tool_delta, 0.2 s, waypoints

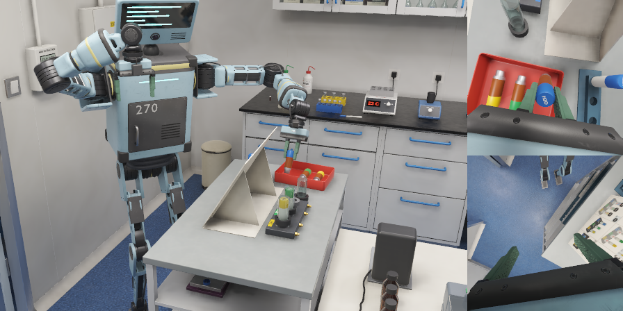R -334 409 1632, 0 100 0, 88 0 48, 110. L 250 733 1905, -18 91 -38, -91 -1 42, 30. Base. Camera 840, 1 36 93, 100 -1 0

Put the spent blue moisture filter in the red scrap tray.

R500500500500500500500 L489500521500500499495 B500500500
